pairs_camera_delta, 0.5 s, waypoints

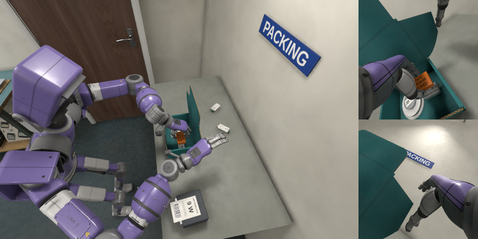R 149 111 706, 74 2 68, 47 -73 -49, 96, tips 15 -11 123, 21 105 124, 4 105 125, -13 106 122. L 9 94 871, 4 62 78, -99 15 -7, 38, tips 15 -19 125, 21 -72 125, 4 -72 125, -12 -72 121. Base. Camera 848, -4 -62 -78

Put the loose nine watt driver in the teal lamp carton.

R: position x=-1 y=+0 z=+0 thumb thumb_x=+0 thumb_y=+1 thumb_z=+0 index index_x=+0 index_y=+0 index_z=+0 middle middle_x=+0 middle_y=+0 middle_z=+0 ring ring_x=+0 ring_y=+0 ring_z=+0 | L: position x=+3 y=+38 z=+49 rotation rx=-0.1 ry=+0.0 rz=-0.1 grip=-15 thumb thumb_x=+1 thumb_y=-15 thumb_z=-3 index index_x=+0 index_y=+9 index_z=-2 middle middle_x=+0 middle_y=+4 middle_z=-1 ring ring_x=+0 ring_y=+2 ring_z=+0 | base forward=+0 left=+0 turn_left=+0.0
